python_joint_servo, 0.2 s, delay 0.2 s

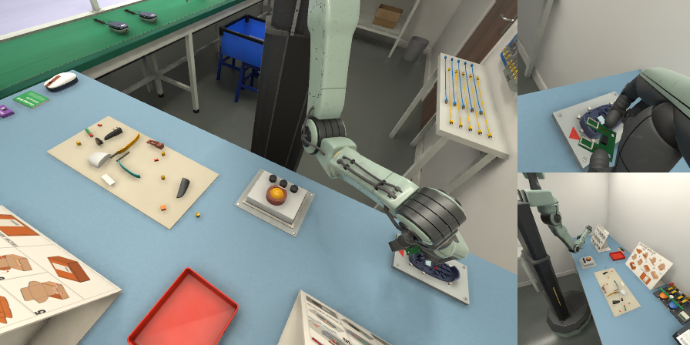R joints -16 22 95 42 -108 -63, 515 269 99, -7 4 -100, -12 99 5, 20, tips 22 29 129, 23 83 131, 8 54 78, -14 51 69. Torso joints 650. Base. Camera 766 -152 621, -64 6 -76, -4 99 11
arm.servo_j([-0.281, 0.375, 1.665, 0.734, -1.878, -1.093])
arm.gripper.move(0.020)
arm.move_thumb(0.022, 0.029, 0.129)
arm.move_index(0.023, 0.083, 0.131)
arm.move_middle(0.008, 0.054, 0.078)
arm.move_ring(-0.014, 0.051, 0.069)
torso.move(0.650)
base.move(0.000, 0.000, 0.000)

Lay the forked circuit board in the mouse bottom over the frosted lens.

arm.servo_j([-0.376, 0.570, 1.262, 0.801, -1.940, -1.512])
arm.gripper.move(0.005)
arm.move_thumb(0.022, 0.032, 0.128)
arm.move_index(0.023, 0.078, 0.129)
